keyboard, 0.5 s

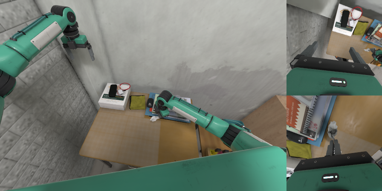R 119 742 419, -2 100 1, 37 1 -93, 3. L -349 385 595, -1 100 0, 100 1 -6, 110. Base. Head -8 50. Camera 859, 0 77 63, 100 0 0

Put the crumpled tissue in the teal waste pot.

R> d117 r8 s17 q3 z2
